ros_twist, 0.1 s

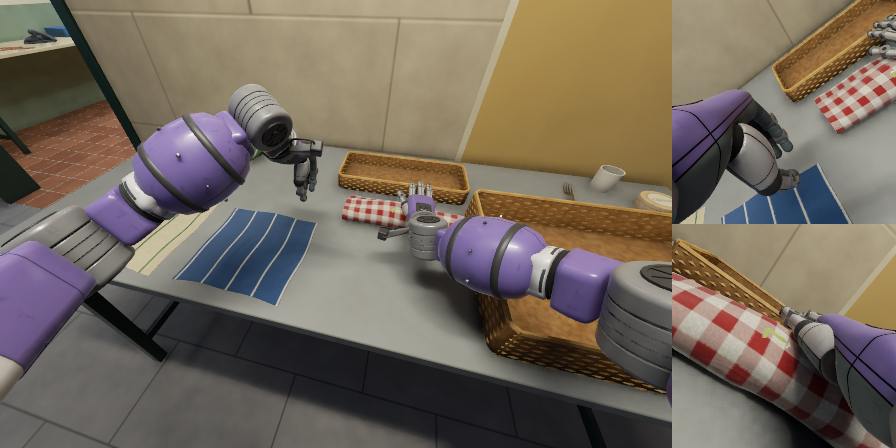R 730 -46 2, 47 0 -88, 88 0 47, 30, tips 55 103 76, 26 143 97, 4 153 102, -18 145 97. L 618 201 134, 0 0 -100, -100 0 0, 22, tips 15 -28 124, 21 -65 126, 4 -65 125, -12 -66 122. Base. Head 14 43. Camera 180 21 470, 71 18 -68, 25 -97 0

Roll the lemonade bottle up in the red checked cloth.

right_twist: {linear: {x: 0.000, y: 0.000, z: 0.000}, angular: {x: 0.00, y: 0.00, z: 0.00}}
right_gripper: {position: 0.031}
right_thumb: {thumb_x: 0.000, thumb_y: 0.000, thumb_z: 0.000}
right_index: {index_x: 0.000, index_y: 0.000, index_z: 0.000}
right_middle: {middle_x: 0.000, middle_y: 0.000, middle_z: 0.000}
right_ring: {ring_x: 0.000, ring_y: 0.000, ring_z: 0.000}
left_twist: {linear: {x: 0.000, y: 0.000, z: 0.000}, angular: {x: 0.00, y: 0.00, z: 0.00}}
left_gripper: {position: 0.023}
left_thumb: {thumb_x: 0.000, thumb_y: 0.000, thumb_z: 0.000}
left_index: {index_x: 0.000, index_y: 0.000, index_z: 0.000}
left_middle: {middle_x: 0.000, middle_y: 0.000, middle_z: 0.000}
left_ring: {ring_x: 0.000, ring_y: 0.000, ring_z: 0.000}
cmd_vel: {linear: {x: 0.000, y: 0.000}, angular: {z: 0.00}}
head: {pan: 0.00, tilt: 0.00}
